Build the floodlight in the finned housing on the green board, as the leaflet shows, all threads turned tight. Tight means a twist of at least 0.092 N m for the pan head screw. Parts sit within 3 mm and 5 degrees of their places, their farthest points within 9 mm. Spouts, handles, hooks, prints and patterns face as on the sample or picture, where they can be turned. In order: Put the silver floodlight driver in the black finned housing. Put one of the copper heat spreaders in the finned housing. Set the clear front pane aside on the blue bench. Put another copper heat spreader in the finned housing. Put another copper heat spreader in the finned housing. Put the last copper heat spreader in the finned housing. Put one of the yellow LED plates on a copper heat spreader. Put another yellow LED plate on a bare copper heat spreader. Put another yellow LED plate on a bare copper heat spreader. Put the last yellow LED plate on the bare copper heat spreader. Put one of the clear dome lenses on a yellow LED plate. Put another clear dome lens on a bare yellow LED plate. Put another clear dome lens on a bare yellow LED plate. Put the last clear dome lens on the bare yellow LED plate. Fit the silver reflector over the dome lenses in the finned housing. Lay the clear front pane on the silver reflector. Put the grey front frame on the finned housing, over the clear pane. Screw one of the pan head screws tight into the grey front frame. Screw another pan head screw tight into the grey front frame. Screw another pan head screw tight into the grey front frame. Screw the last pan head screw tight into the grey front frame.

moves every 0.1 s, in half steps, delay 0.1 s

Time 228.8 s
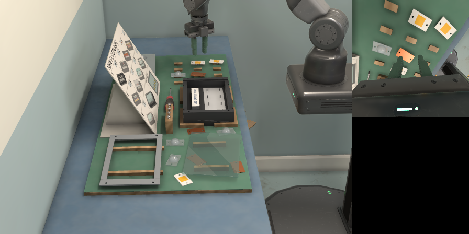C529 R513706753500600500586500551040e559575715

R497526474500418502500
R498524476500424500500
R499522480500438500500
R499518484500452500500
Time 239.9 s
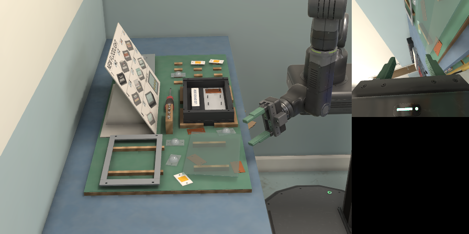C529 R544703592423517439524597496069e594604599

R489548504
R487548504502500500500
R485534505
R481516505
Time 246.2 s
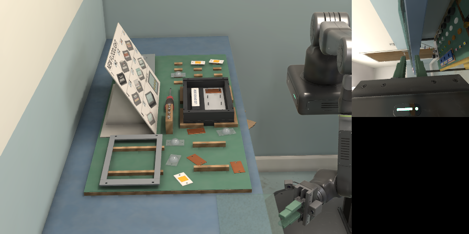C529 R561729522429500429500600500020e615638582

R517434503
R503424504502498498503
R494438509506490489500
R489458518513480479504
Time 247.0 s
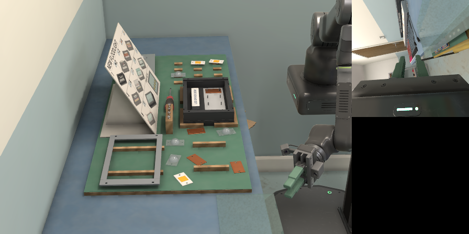C529 R562708527445523420519597514024e611604595

R483476540523484470500
R481480542526486473500
R481484544526488475500
R480490546526492477504
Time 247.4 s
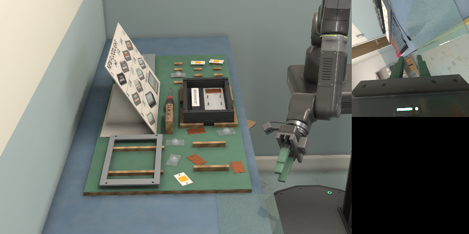C529 R558703536463548420537586534029e602588608

R478494547529500479500
R476498549529506479500
R474500551526516477500
R476504551526524473505
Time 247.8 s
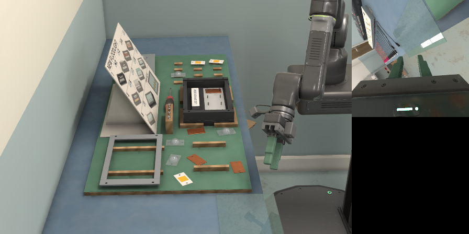C529 R553701546474569432550570551033e598579619

R480508546522526474500
R477510543519526478500
R477512543519526480500
R478516547522528478500
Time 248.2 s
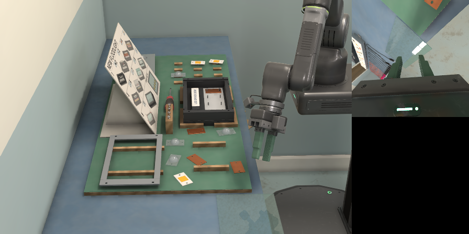C529 R548703556478583449571549550038e595576623

R477520553526532475504
R474526557530536472500
R474530559532538474500
R474534561532540476500
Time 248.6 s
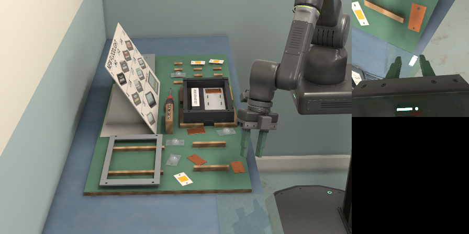C529 R543708567485595472589525538042e590578624

R476536559530538476504
R482530546525528481500
R489520530518520489500
R497508517
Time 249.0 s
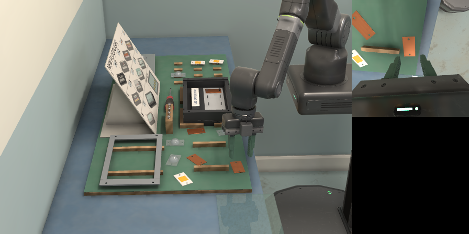C529 R537716579498600496599503515046e582584621

R499500506502502500500
hold
hold
hold
hold
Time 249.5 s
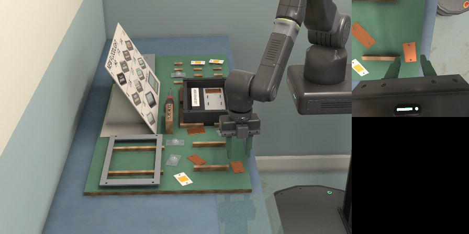C529 R537717581500600500599500511046e580586620

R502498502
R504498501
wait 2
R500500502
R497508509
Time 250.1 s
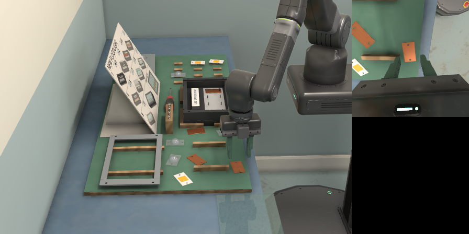C529 R537717581500600500599500511046e581586620

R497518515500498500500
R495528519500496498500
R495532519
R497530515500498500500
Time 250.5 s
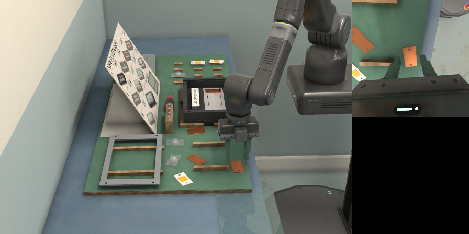C529 R536722584501600500599499512046e578588619

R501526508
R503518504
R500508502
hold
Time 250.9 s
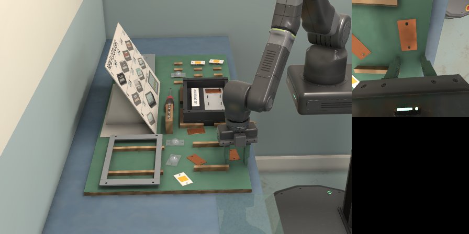C529 R536727585500600500599500513045e576591617

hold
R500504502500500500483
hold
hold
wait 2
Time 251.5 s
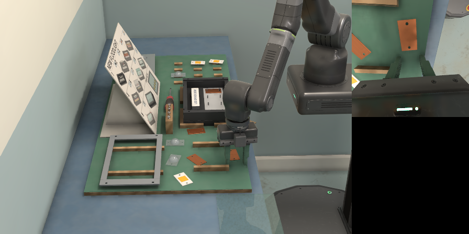C529 R535727585500600500599500513031e576591617

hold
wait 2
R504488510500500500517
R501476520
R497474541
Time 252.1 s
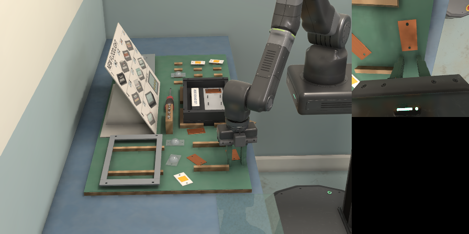C529 R536726585500600500599500513028e576590618

R494482558
R493490554
R495496540
R500498520
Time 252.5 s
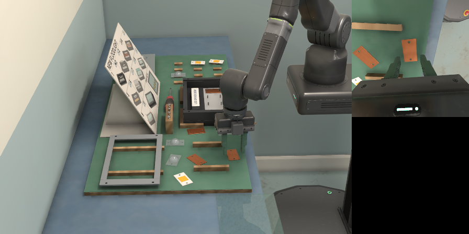C529 R534722596500600500599500513045e575585624

hold
hold
R500506502
R500514502
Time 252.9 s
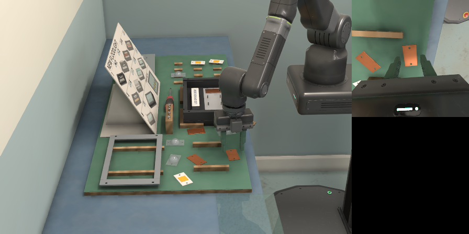C529 R534722598500600500599500513045e575585625

R500518502
R502518502
R502514502
R500508502
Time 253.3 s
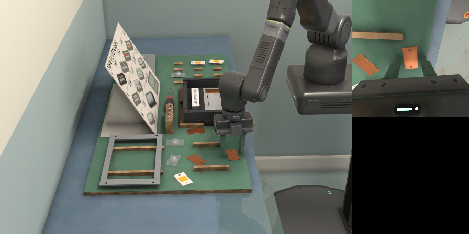C529 R534726598500600500599500513045e573587623

hold
hold
R500502502500500500484
hold
hold
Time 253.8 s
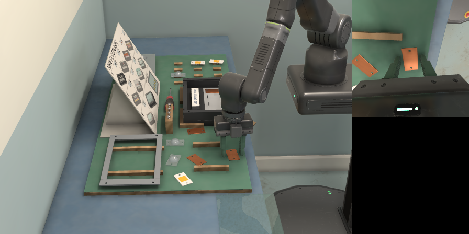C529 R534727598500600500599500513045e573588623

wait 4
R502502502500500500495
hold
hold
R502484502
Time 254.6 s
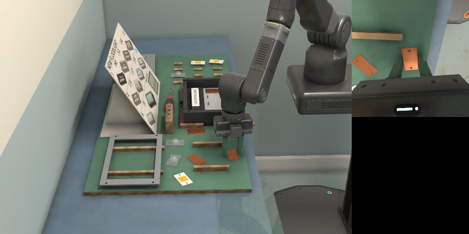C529 R534727598500600500599500513033e573588623

R502462502
R501436504500498500500
R500426510500494500500
R499446527500484500500
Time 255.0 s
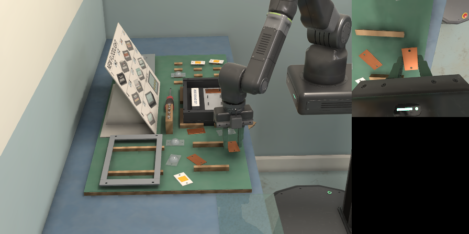C529 R534717598500600500599500515033e576583627

R495474543500472500500
R489492565500456500500
R487496586500440500500
R484498606500428500500
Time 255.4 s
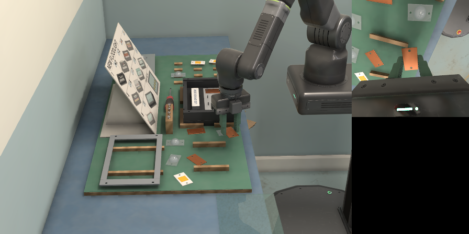C529 R532712610500600500591500541033e577576635

R480498619500418502500
R481500625500412502500
R483498623502414500500
R483498611502422500500
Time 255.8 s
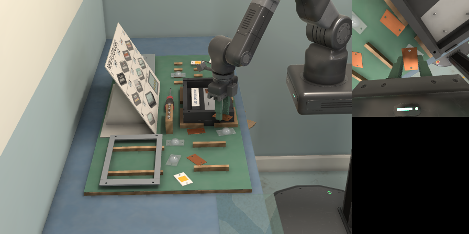C529 R528712636500600499550501586033e572572647

R484498594502432502500
R490500573502448502500
R495500552500464500500
R495502529500480500500
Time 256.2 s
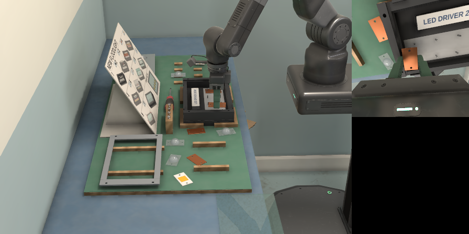C529 R525712654500600500507500600033e567571658

R498508513500490500500
R501520504
R502526502
R502518500
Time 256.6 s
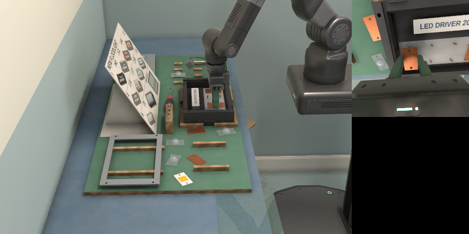C529 R524715657500600500499500600033e565572659

R502506500
hold
hold
R502504502
R502510502500500502500
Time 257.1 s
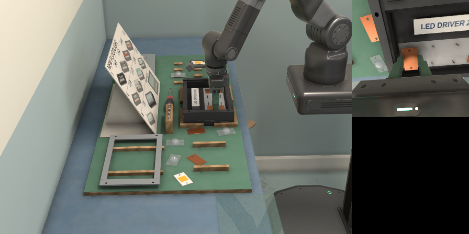C529 R524717657500600500500500600033e563574658

R500512502
R500512502
R502512502
R502510502
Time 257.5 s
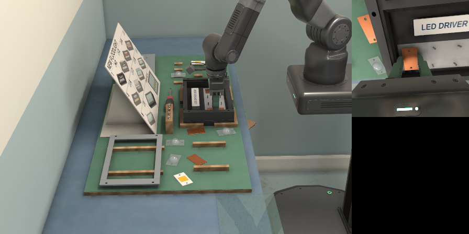C529 R524719657499600500499500600033e561575657

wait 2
R502500502
hold
R502500502500500500510
R502500502500500500507
hold
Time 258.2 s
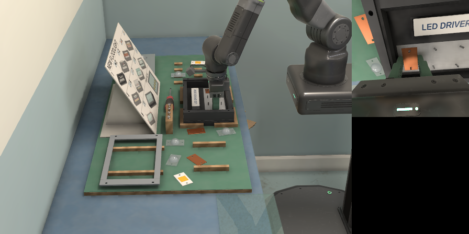C529 R524721657500600500500500600033e560576657

hold
hold
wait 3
R500482500
R500464500
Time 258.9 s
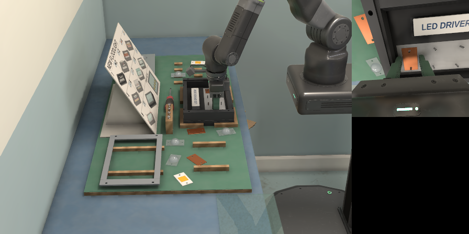C529 R524721657500600500500500600040e560576657

R502448500
R502446498500502500500
R497464484500508500500
R492486467500514500500
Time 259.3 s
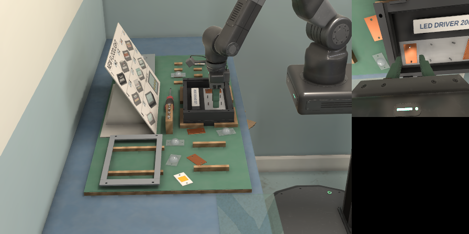C529 R524711657499600500500500600040e567570660

R486498442500522500500
R480500420500532500505
R474500399500540500500
R469498384500546500500
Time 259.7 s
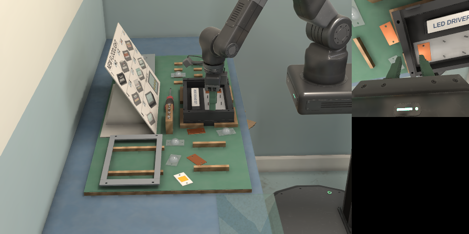C529 R521710645500600500517500598040e568572654

R468498376498550500500
R466500374498552500500
R468502378498550500500
R472506387498546500500
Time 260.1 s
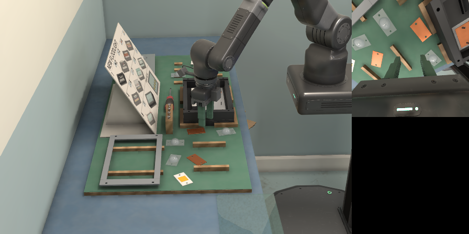C529 R513710617500600501552499585045e567579641

R475518407498538500500
R481528428498530500500
R488528453498520500500
R493518473498512500500
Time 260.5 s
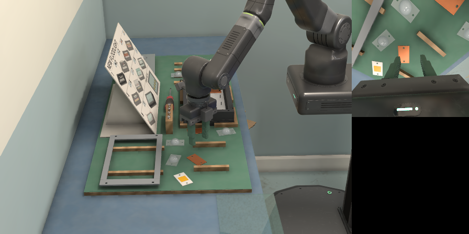C529 R507714596500600501575499566045e564589629

R498508488
R502502498500502500500
hold
hold
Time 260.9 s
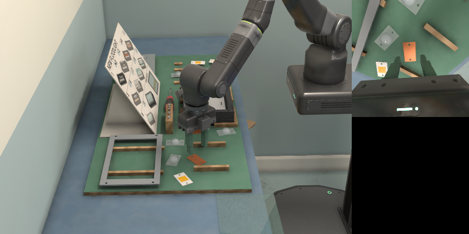C529 R506717592500600500579499562045e563593626

R499516504498502502500
R497536505498504502500
R499542504
R500536502500502500500
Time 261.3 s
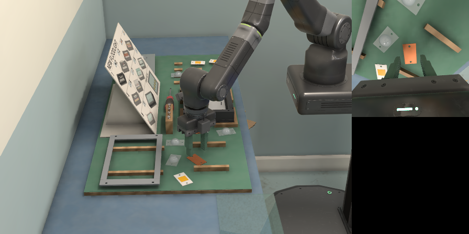C529 R506721592500600500580500560045e561595625

R502522502
R502510502
hold
hold
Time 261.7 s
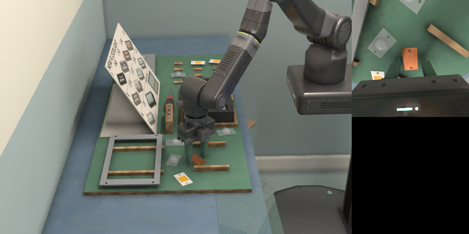C529 R506727592500600500580500560045e560599624

R500498502500500500484
hold
hold
hold
hold
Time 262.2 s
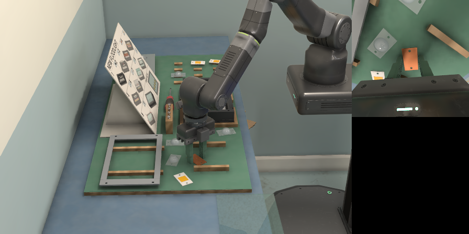C529 R506727592500600500580500560033e559599624

hold
R502498502500500500495
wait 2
R502480502
R502458502
R503436506498498500500
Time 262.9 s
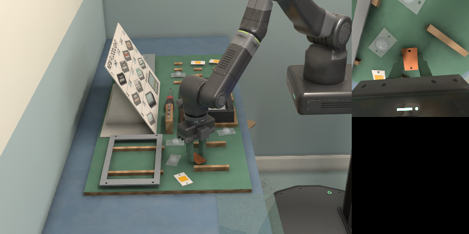C529 R506724592500600500580500560033e560598624

R504428513500496500500
R507446529500492500500
R513474549500484500500
R517490572500476500500
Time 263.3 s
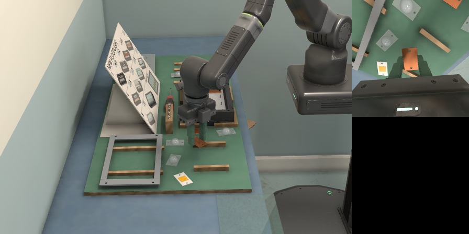C529 R507712596500600500577501564033e564589629

R523496594500468500500
R528498613500462500500
R530498627502458500500
R531498633502456500500
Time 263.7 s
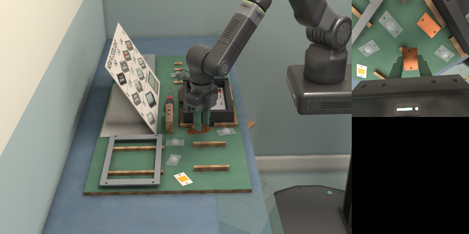C529 R512711618500600499558501581033e565581639

R532500635502456500500
R531498633500456500500
R531498629500456500500
R529498619502460502500
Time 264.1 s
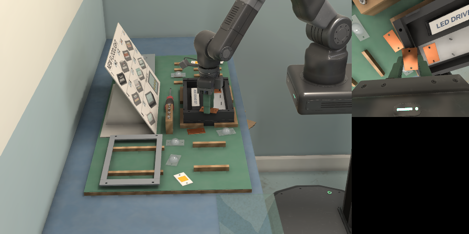C529 R518711647500600499528501596033e565574654

R526498603502466502500
R520498580502474500500
R514502556502480500500
R508512533502488500500
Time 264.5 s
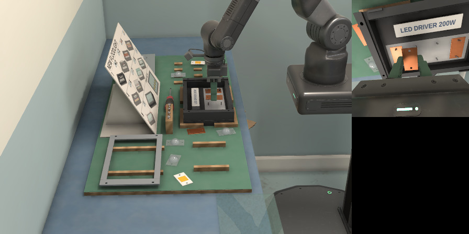C529 R523711668500600500504500600033e565570665

R505520515500494500500
R503520506
R502516502
R502510500
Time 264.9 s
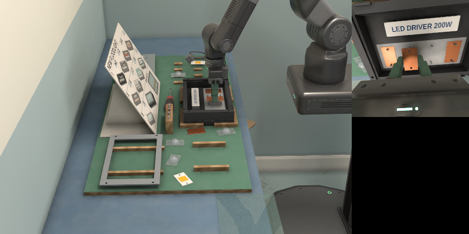C529 R524715671500600500500500600033e562572667

hold
hold
hold
R500504502
R500510502500500502500
